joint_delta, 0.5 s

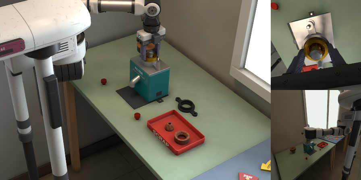R joints -74 93 89 109 87 90 54, 688 155 190, 0 0 -100, 100 0 0, 57. Torso joints 672. Base. Camera -245 -1120 1212, 44 66 -61, 83 -55 2

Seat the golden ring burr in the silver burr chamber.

R498499499500498499502514 B500500500
